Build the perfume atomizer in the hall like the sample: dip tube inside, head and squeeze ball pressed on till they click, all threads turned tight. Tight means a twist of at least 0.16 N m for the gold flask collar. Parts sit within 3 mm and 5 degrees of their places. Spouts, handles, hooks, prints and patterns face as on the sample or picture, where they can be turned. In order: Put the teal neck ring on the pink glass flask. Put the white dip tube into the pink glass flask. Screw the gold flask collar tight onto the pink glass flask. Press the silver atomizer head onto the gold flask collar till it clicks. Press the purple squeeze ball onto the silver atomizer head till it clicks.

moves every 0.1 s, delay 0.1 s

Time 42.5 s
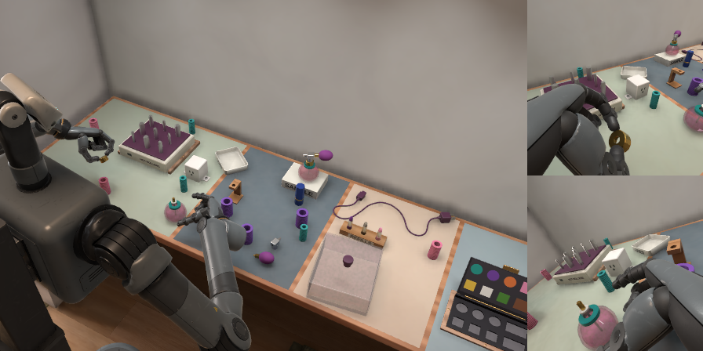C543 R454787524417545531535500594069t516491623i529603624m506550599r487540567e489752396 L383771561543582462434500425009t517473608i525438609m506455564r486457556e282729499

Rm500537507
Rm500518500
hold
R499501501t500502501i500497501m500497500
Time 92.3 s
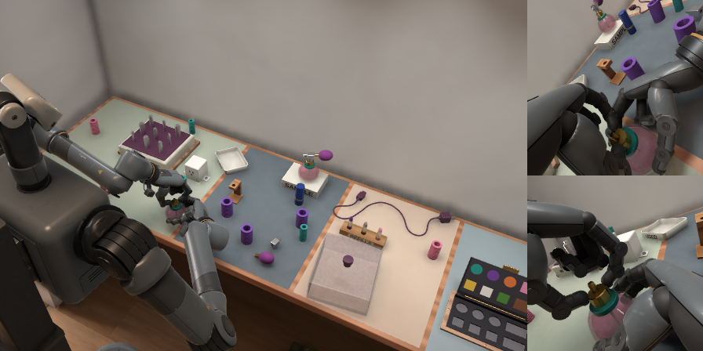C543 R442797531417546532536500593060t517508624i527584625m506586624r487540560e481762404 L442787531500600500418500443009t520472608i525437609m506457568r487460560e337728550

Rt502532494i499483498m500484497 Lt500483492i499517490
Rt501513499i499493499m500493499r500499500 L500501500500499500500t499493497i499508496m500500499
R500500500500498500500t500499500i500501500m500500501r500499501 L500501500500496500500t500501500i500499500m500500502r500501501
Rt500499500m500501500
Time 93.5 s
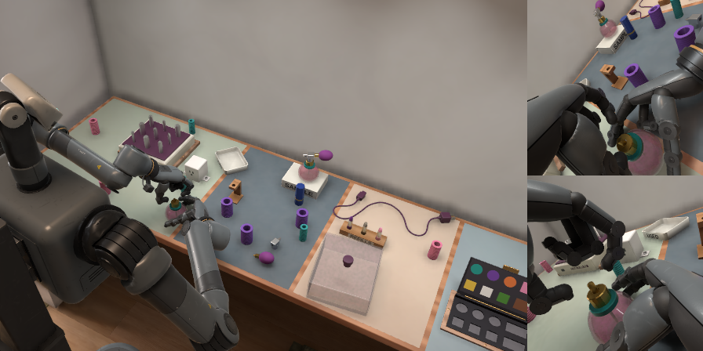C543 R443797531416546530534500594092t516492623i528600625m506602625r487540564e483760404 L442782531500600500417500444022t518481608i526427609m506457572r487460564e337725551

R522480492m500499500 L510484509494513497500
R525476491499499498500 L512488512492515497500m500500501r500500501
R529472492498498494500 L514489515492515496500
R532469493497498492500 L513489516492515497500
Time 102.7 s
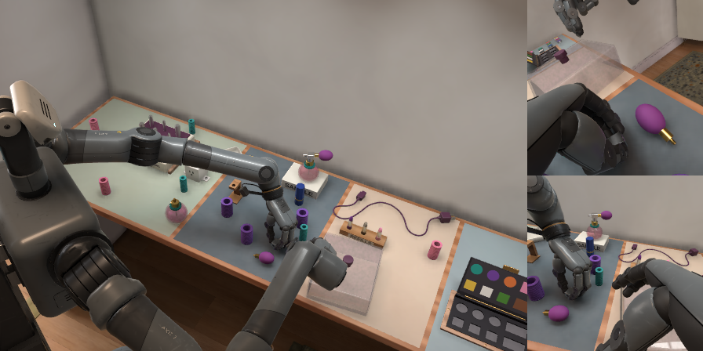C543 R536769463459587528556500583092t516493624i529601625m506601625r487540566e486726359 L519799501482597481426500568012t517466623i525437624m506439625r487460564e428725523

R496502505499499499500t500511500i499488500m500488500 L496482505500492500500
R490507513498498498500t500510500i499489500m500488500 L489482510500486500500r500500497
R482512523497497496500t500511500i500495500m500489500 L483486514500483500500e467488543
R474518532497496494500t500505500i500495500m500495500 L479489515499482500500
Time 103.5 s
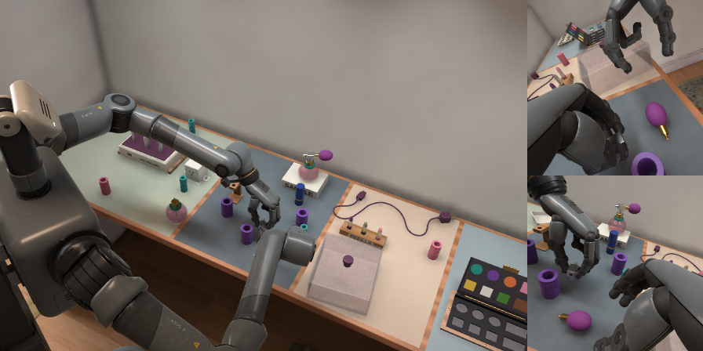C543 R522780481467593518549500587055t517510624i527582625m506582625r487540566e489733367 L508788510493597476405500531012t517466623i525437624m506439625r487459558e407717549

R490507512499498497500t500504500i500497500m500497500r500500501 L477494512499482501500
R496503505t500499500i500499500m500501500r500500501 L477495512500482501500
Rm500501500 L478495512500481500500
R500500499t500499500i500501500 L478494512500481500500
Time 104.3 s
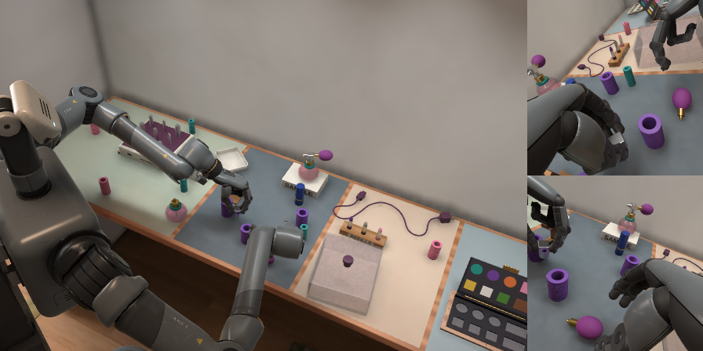C543 R519782485470594516547500588051t517513624i527581625m506580625r487540567e489736371 L489783520507596475403501476012t517466623i525437624m506439625r486458556e380718560

L476494510500482500500
L476494509500482500500
L476494508500481500500
R500500499 L477494507500481501500
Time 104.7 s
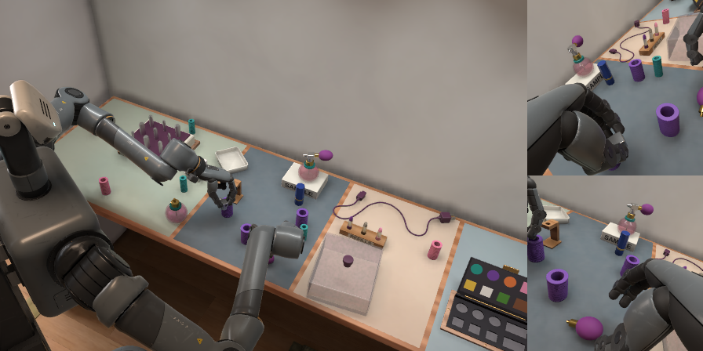C543 R519782486470594516547500588051t517513624i527581625m506580625r487540567e489736372 L479780525514596478414501450012t517466623i525437624m506439625r486458556e370720560

L477494507500482501500
L476494507500482501500
L476493506500482500500
L476492506500481500500
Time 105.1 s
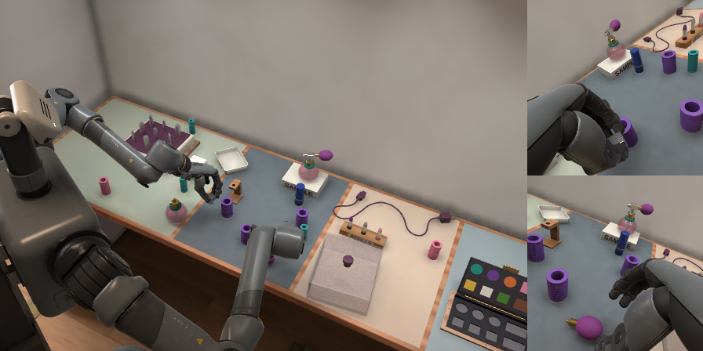C543 R519782485470594516547500588051t517513624i527581625m506580625r487540567e489736371 L469777528519596482431500428012t517466623i525437624m506439625r486458556e362720560

L476493505500481501500
L476493504500482501500e493496500
L476493503500482501500
L475492502501481501500
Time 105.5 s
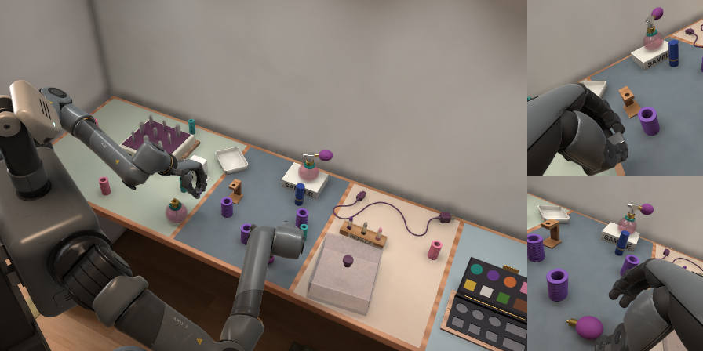C543 R519782485470594516547500588051t517513624i527581625m506580625r487540567e489736371 L459774531524596488453500412012t517466623i525437624m506439625r486458556e357719560

L478493499501483500500e493522493
L482496497500487500500e488551480
L484497498500488501500e487567469
L483499499500487501500e491560466
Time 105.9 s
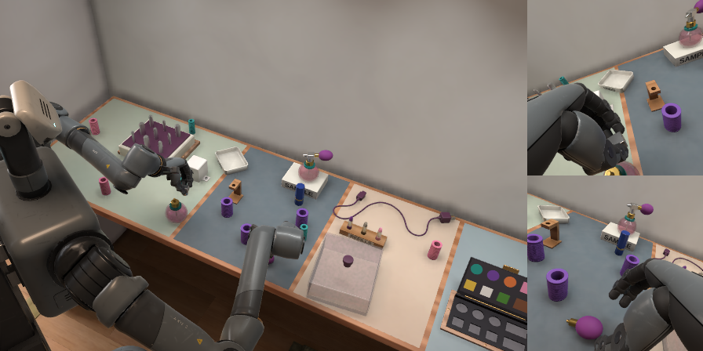C543 R519782485470594516547500588051t517513624i527581625m506580625r487540567e489736371 L450771531526596494475500403012t517466623i525437624m506439625r486458556e353729556

L482504497500485501500e495543471
R500500500 L485508496500486501500t505472488i499515494m500516492r500499500e498529478
L492511497501490500500e500520484
L498510499501495500500e501513490
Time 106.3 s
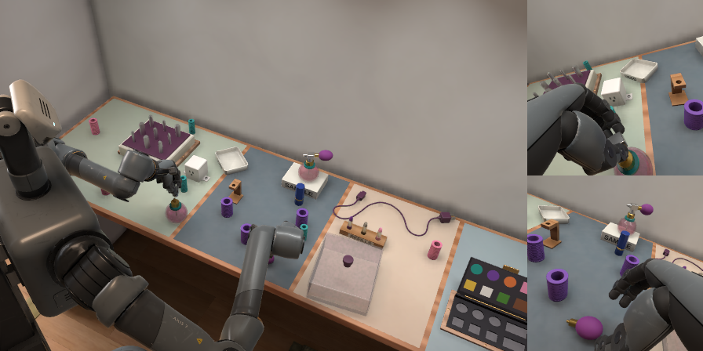C543 R519782485470594516547500588051t517513624i527581625m506580625r487540567e489736371 L443772531527596499496500400011t517466623i525437624m506439625r486457556e350748544

L500505499
hold
hold
L500500500
R498504501
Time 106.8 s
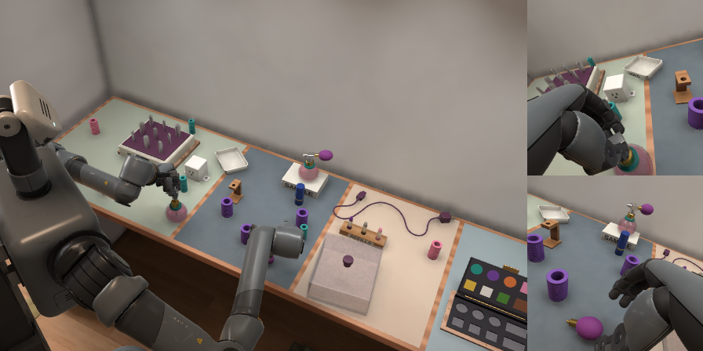C543 R519782485470594516547500588051t517513624i527581625m506580625r487540567e489736371 L443774530526596500499501400011t518466623i525437624m506439624r486457556e351751541

R495513505
R493521507500499501500
R492525508
R493524506500499500500
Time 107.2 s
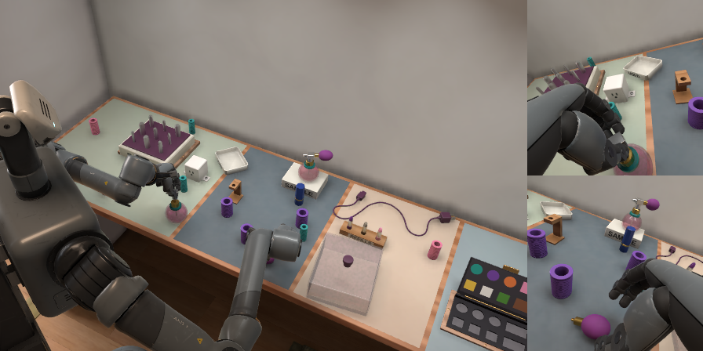C543 R516788488469594516546500589051t517513624i527581625m506580625r487540567e488739373 L443774530526596500499501400011t518466623i525437624m506439624r486457556e351751541

R495519504
R496515502
R496513501
R497510501
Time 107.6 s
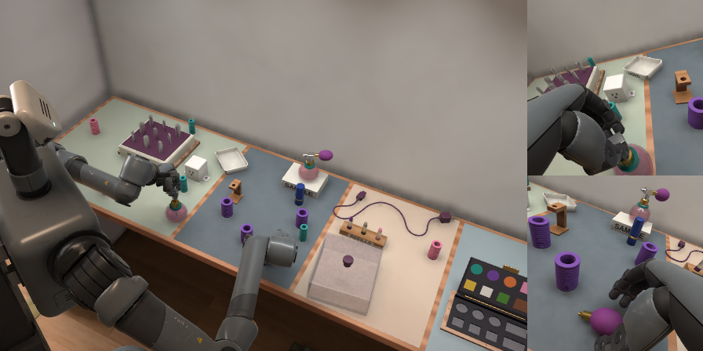C543 R514797489469594515546500589051t517513624i527581625m506580625r487540567e487742375 L443774530526596500499501400011t518466623i525437624m506439624r486457556e351751541

R499505501
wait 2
R500500500t500502500i500498500m500498500
R500501500t500505500i500495500m500495500
Rt500505500
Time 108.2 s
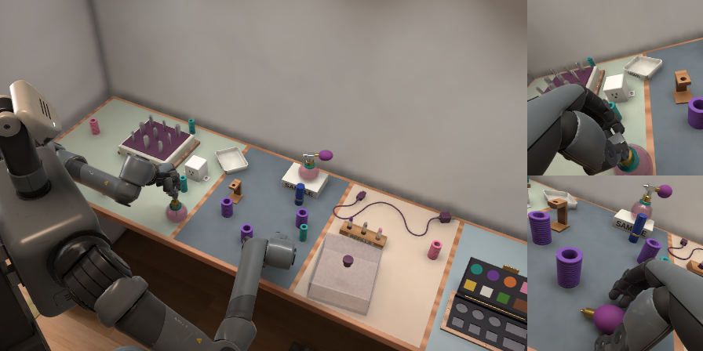C543 R514799490469594516546500589049t517514624i527580625m506579625r487540567e486744376 L443774530526596500499501400011t518466623i525437624m506439624r486457556e351751541

Rt500505500i500495500m500495500
Rt500504500i500495500m500495500
Rt500504500i500495500m500495500
Rt500504500i500495500m500495500
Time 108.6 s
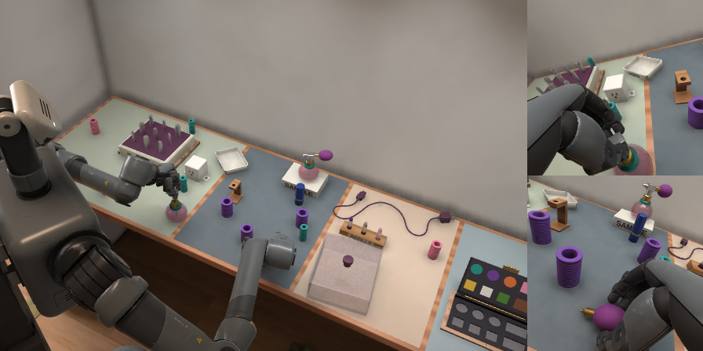C543 R514799490469594516546500589037t517520624i526573625m506573625r487540567e486744376 L443774530526596500499501400011t518466623i525437624m506439624r486457556e351751541

Rt500504500i500495500m500495500
Rt500505500i499495500m500495500 Lt503472488m500515493
Rt500500499i499495500m500495500
Rt500507498i500497499m500498499r500500499
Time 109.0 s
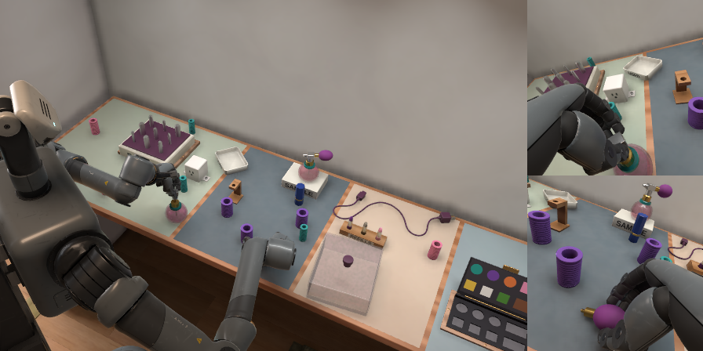C543 R514799490469594516546500589029t517522624i525569625m506568625r487540567e486744376 L443774530526596500499501400011t517466623i525437624m506439624r486457556e351751541

Rt501518496i499493498m500494497r500500497
Rt503529491i499489496m500490495
Rt503529491i499487496m500488495r500500497
Ri499485496m500486495r500500497
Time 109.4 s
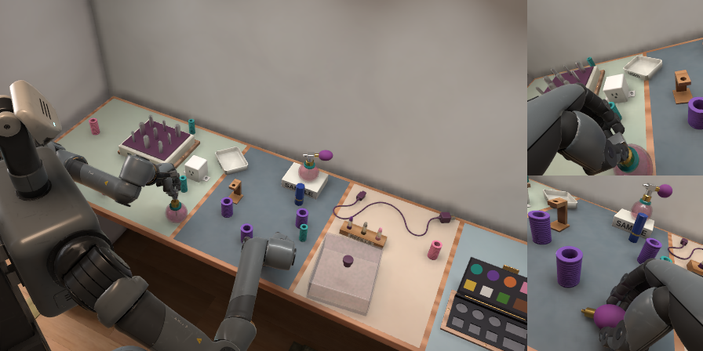C543 R514799490469594516546500589026t517525623i525567624m506567624r487540564e486744376 L443774530526596500499501400011t517466623i525437624m506439624r486457556e351751541

Rr500500497
Rr500500497
Rm500487495r500500497
hold
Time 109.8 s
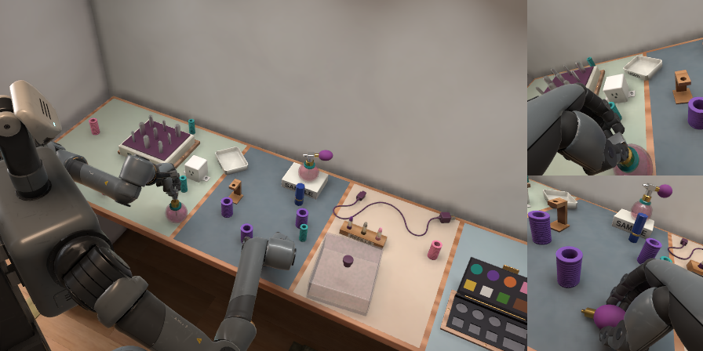C543 R514799490469594516546500589025t516525623i525567625m506566624r487540561e486744376 L443774530526596500499501400011t517466623i525437624m506439624r486457556e351751541

R499498500t504528491r500501497
R497488500500498501500
R494477502501497502500
R484467507502494503500r500501499
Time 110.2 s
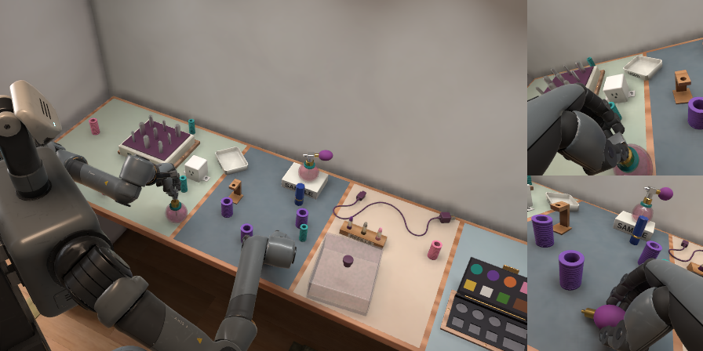C543 R513795490468594515544500590025t517525623i525567625m506566624r487541557e486743376 L443774530526596500499501400011t517466623i525437624m506439624r486457556e351751541

R473462511502492505500 L500500500
R465463515502491506500
R461467518502490506500
R459472522502490506500
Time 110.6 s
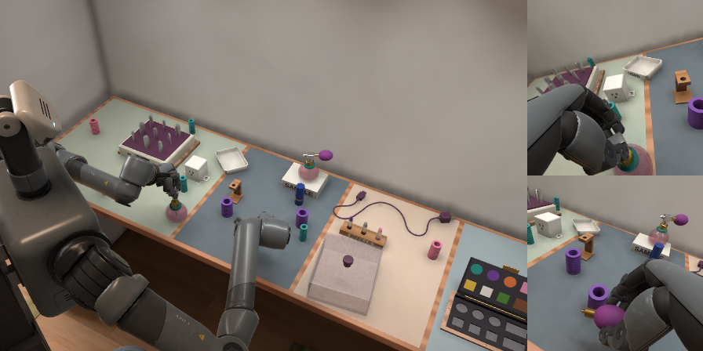C543 R501780495460591514534500594025t517525623i525567625m506566624r487542557e489740376 L443775530526596500499501400011t517466623i525437624m506439624r486457556e351751541

R459477524502491506500
R459483529502491506500
R461488533501490506500
R463495537501490507500
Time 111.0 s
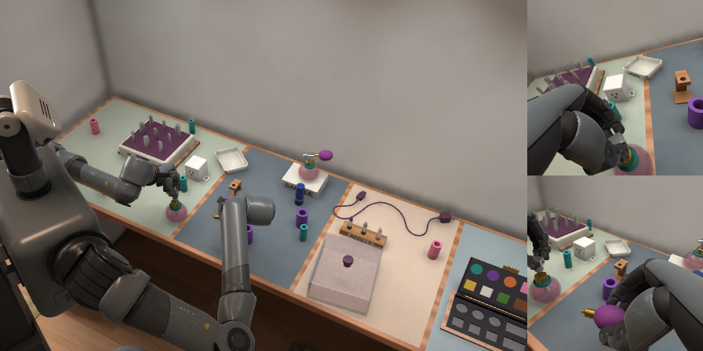C543 R483771506451587510520500598025t517525623i525567625m506566624r487542557e491741385 L443774530526596500499501400011t517466623i525437624m506439624r486457556e351751541

R466501541501491507500
R470507541501492506500
R476509539501492505500
R483509531501494504500
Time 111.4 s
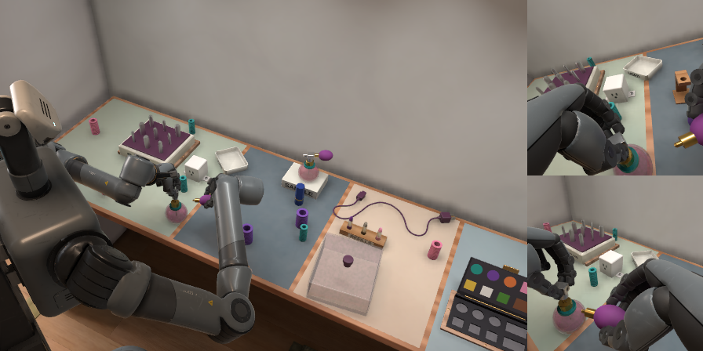C543 R468772523442581503506501600025t517525623i525567625m506566624r487542557e491744404 L443775530526596500499501400011t517466623i525437624m506439624r486457556e351751541

R489507521501496503500e496498523
R495503510
hold
hold
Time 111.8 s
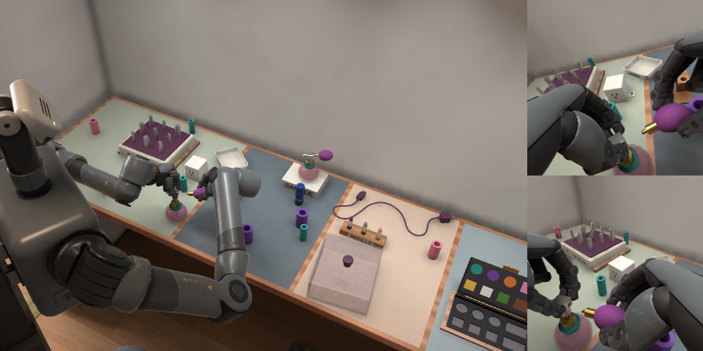C543 R464774530439579500500500600025t517525623i525567625m506566624r487542557e489744416 L443775530526596500499501400011t517466623i525437624m506439624r486457556e351751541

hold
Lt504468486i499517494m500517492
L499500500501502500500t504465484i499518493m500519491
L498499499502504500500t505465483i499519493m500519490
L498499499502505500500
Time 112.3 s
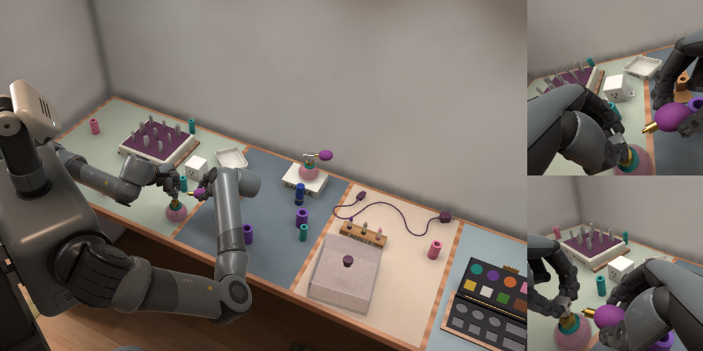C543 R464774530439579501501500600025t517525623i525567625m506566624r487542557e489744415 L443775530526596500497501400011t517466623i525438624m506439625r486457556e350751541

L499500500502504500500
L499502500
L499504500500501500500
R500500500 L500505500
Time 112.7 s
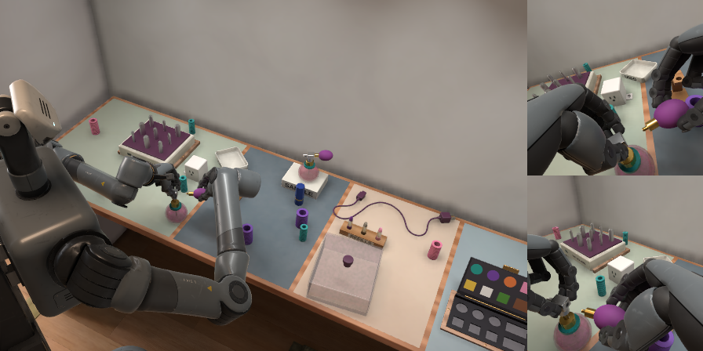C543 R464774530439579501501500600026t517525623i525567625m506566624r487542557e489744415 L442775530526596502492504400011t517466623i525438624m506439625r486457556e348749542

L500505500
L500505499
L500505500
L501505500
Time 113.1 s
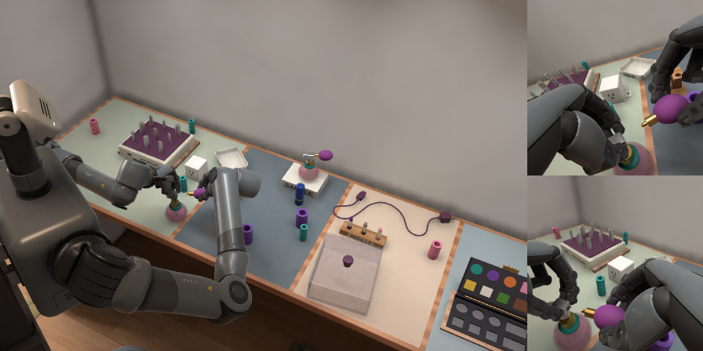C543 R464774530439579501501500600026t517525623i525567625m506566624r487542557e489744415 L442777530526596501491503400011t517466623i525438624m506439625r486457556e347749542

L500505500
L500505500
L500506500
L500508500
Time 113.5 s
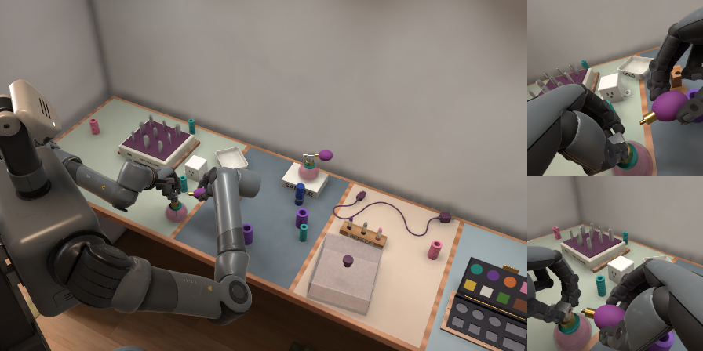C543 R464774530439579501501500600026t517525623i525567625m506566624r487542557e489744415 L442778530527596502492504400011t517466623i525438624m506439624r486457556e347750541

L500510500
hold
L500500501
Lt505463481i499517493m500518491
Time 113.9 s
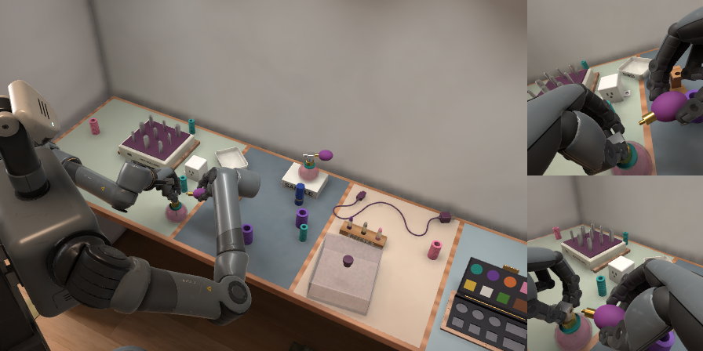C543 R464774530439579501501500600026t517525623i525567625m506566624r487542557e489744415 L442779530528596502492504400011t517466623i525438624m506439624r486457556e347750541

L501501500500500500500
L500501499
hold
hold
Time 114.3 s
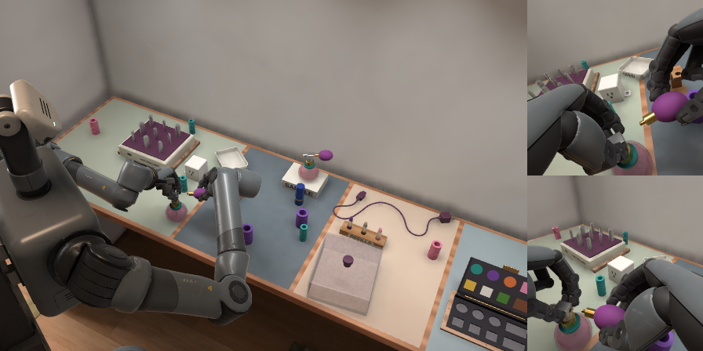C543 R464774530439579501501500600026t517525623i525567625m506566624r487542557e489744415 L442778530527596502492504400011t517466623i525437624m506439624r486457556e347750541

L499504499
L499506499
L499508500
L499510500499500501500
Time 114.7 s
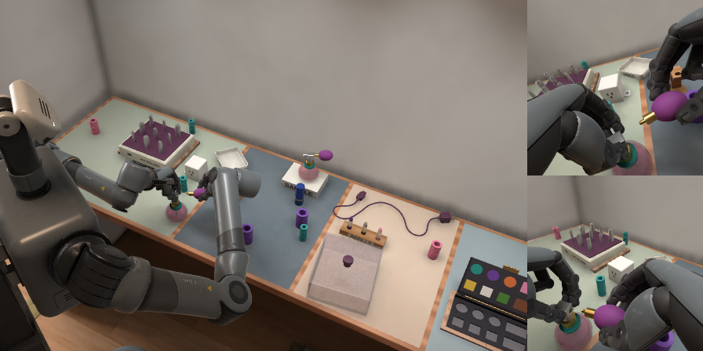C543 R464774530439579501501500600026t517525623i525567625m506566624r487542557e489744415 L442778530528596502492505400011t517465623i525437624m506439624r486457556e347750541

L499512500
L500515500
L499517500
L499518500
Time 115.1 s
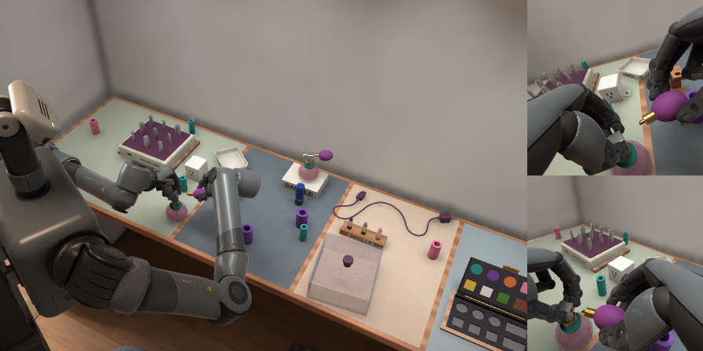C543 R464774530439579501501500600026t517525623i525567625m506566624r487542557e489744415 L442779530528596502492505400011t517465623i525437624m506439624r486457556e346750541

hold
hold
R499504503 L499514500
R496506504 L499511500
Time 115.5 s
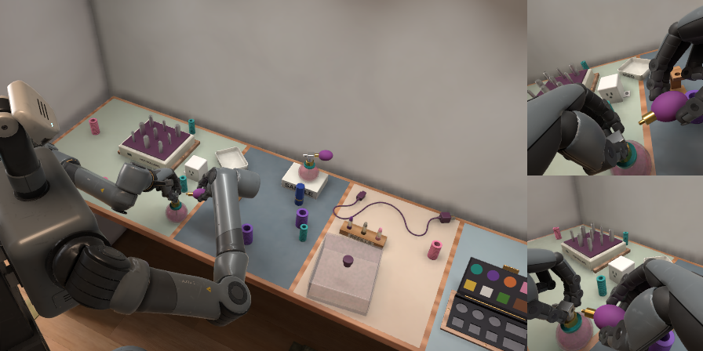C543 R464774530439580501501500600026t517525623i525567625m506566624r487542557e489744415 L442779530529596503492505400011t518465623i525436624m506438624r486457556e346750541

R494507504 L500507500
R493507503 L499504500
R493507503 L499501500
R494506502 L499499500
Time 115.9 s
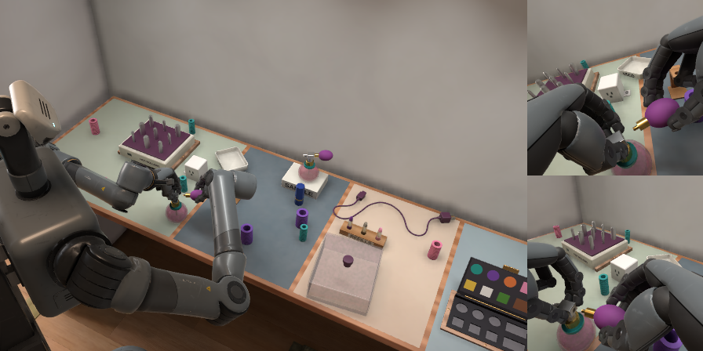C543 R461777531439579501501500600026t517525623i525567625m506566624r487542557e488745416 L442779530527596502492504400011t518465623i525436624m506438624r486457556e346750541

L500498500
R499501500
hold
R500500500
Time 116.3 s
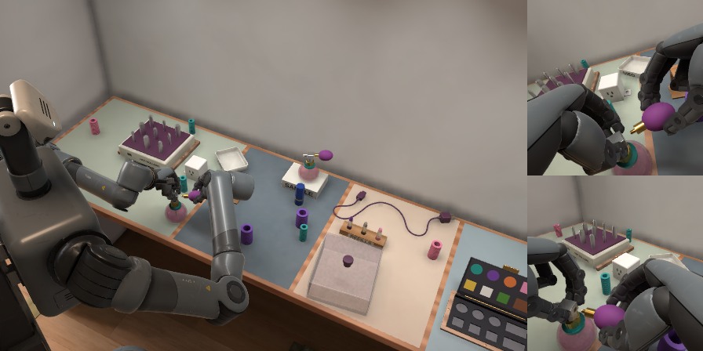C543 R460778531439579501501500600026t517525623i525567625m506566624r487542557e487746416 L442779530526596501492504400011t517465623i525436624m506438624r486457556e347750541

Rt505532488i499484494m500486494r500501500
R498500500500499501500t505534487i499482494m500485494
R497501500500499502500t505535487m500484494
R497501500500499503500
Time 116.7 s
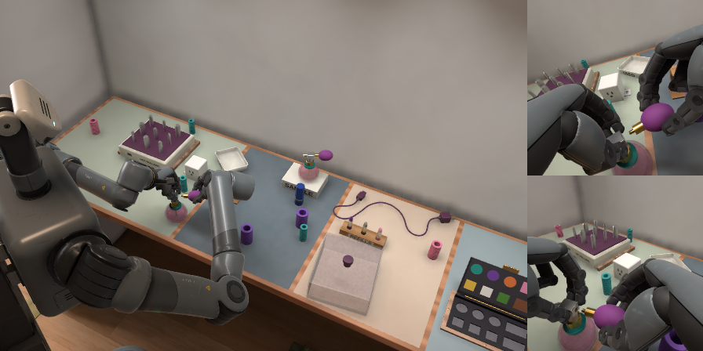C543 R459778532438579500500500600025t517525623i525567625m506566624r486543557e487746417 L442778530526596501492504400011t517465623i525436624m506438625r486457556e347750541

R497501500500498502500
R496500500t505535486
R496500500
R496500500
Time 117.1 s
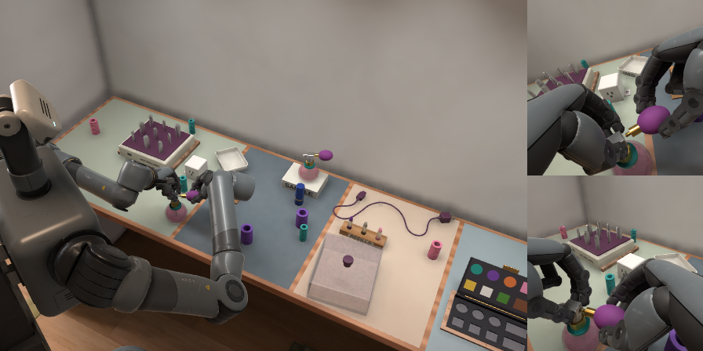C543 R458779532437577499498500600025t517525624i525567625m506566624r486543557e487746417 L442778530527596501492503400011t517465623i525436624m506438625r486457556e347750541

R496500500
R495500500
R495500500
R494500500
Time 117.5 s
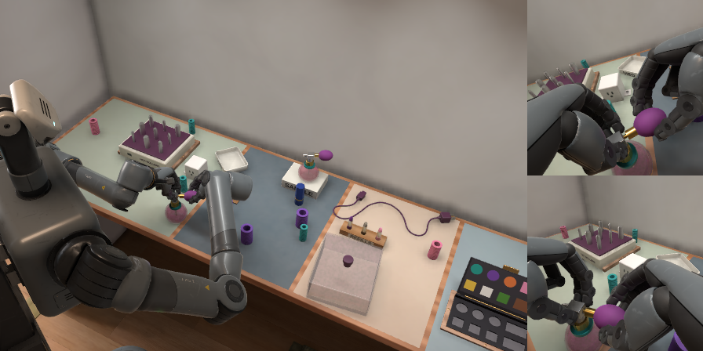C543 R456779532437577499498500600025t517525623i525567625m506566624r486543557e486746417 L442778530526596501492504400011t517465623i525436624m506438625r486457556e347750541

R495500499
R494500499
R493500500
R494500500500500501500
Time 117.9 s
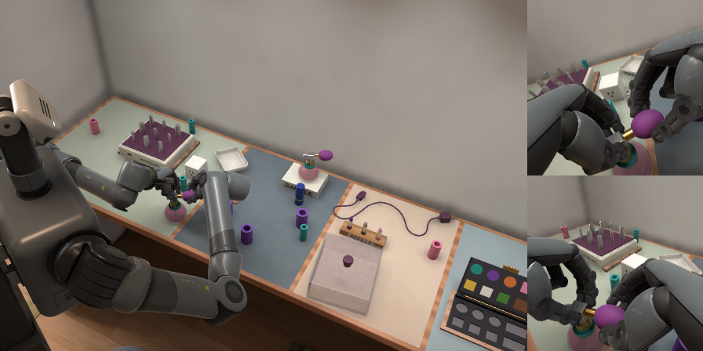C543 R455779532437578499499500600025t517525623i525567625m506566624r486543557e486747417 L442778530526597501492504400011t516465623i525436624m506438625r486457556e346750541

hold
hold
R498500500 Lt507465482m500521490
R499500500
R501500500
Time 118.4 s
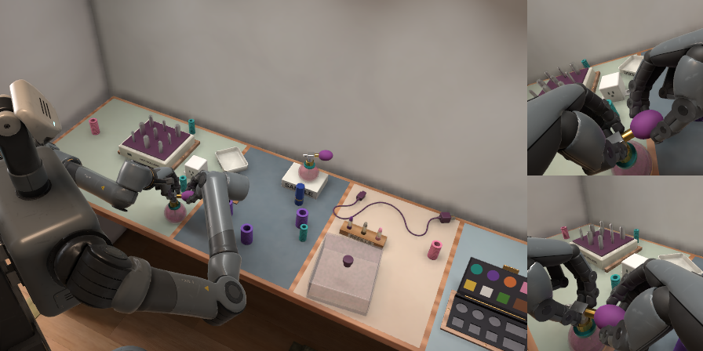C543 R455779532437577499499500600025t517525623i525567625m506567624r486543557e486747417 L442778530526597501492504400011t516465623i525436624m506438625r486457556e346750541

R501500500
R502499500 L501500500
R503499500
hold
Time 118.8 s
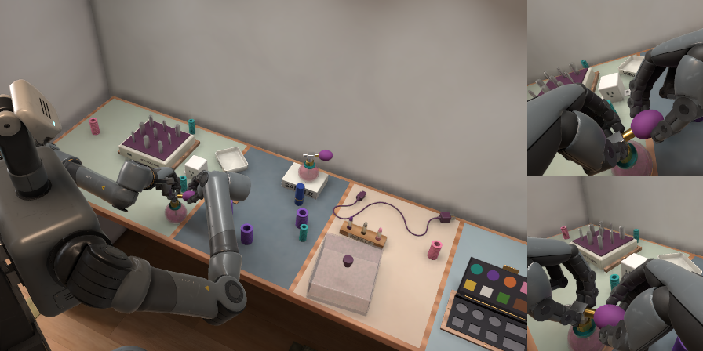C543 R455779532436577499498500600025t517525623i525567625m506567625r486543557e486747417 L442778530527596501492504400011t517465623i525436624m506438625r486457556e346750541

hold
hold
R501500500t502518495i499490497m500491497 Lt503481493i499510497m500511495
R501500500500500500500t500501500i500499500m500499500 Lt499500500i500501500m500501500
Rt500499500i500501500m500501500 L499501500t500501500i500499500m500499500
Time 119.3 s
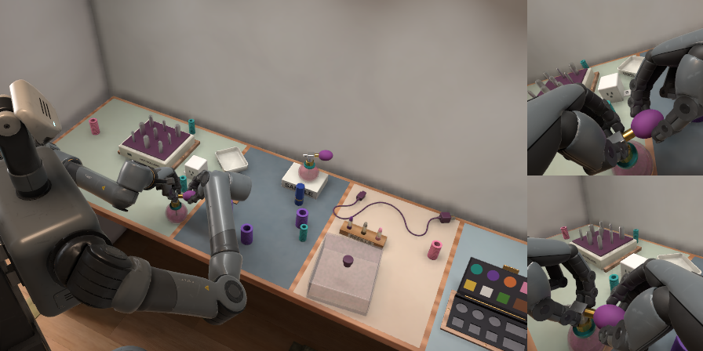C543 R456779532436577499498500600026t517524624i525567625m506567625r486543557e486747417 L442778530527596501491504400012t518466623i525436624m506438625r486457556e347750541

Rt500499500i500502500m500502500 Lt500501500i500498500m500498500
Rt500499500i500502500m500502500 Lt500501500i500498500m500498500
R501499500t500499500i500503500m500503500 L500498500i500497500m500497500
R505492500t500493500i501508500m500508500r500499504 L498488500t499510499i501492500m500492499r500502504
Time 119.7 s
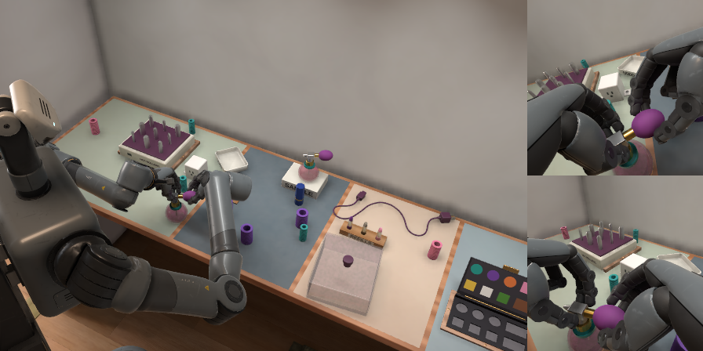C543 R456779532436577499498500600031t517522624i526570625m506569625r486543557e486747417 L442779530526596501492504400017t518468624i525434624m506436625r486457556e346750541

R510484499t500489500i501512500m500512500r500499505 L497477500t499514499i501489500m500490499r500503506e500510490
R511479495t500488500i501512500m500512500r500499505 L494473506500501499500t499511500i501492500m500492500r500502507e495537457
R511478491t500493500r500499505 L490472513i500497500r500501506e497557422
R509478484r500499504 L485473520i500501500r500500504e511555404
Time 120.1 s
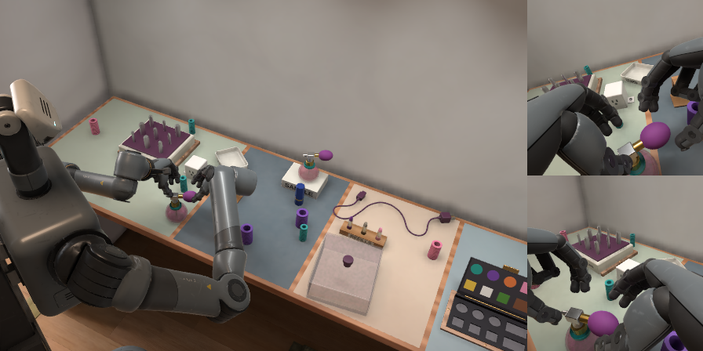C543 R460772531436577499498500600055t517511624i527582625m506582625r487542562e488744417 L440769533527596500491503400039t517481623i526424624m506426624r487460563e346757533

R507478477r500499504 L484474523501500500500r500500503e530541402
R506479473 L485477523e543525412
R506478472 L488481519502500500500e546511433
R506479474 L491487513e536502457
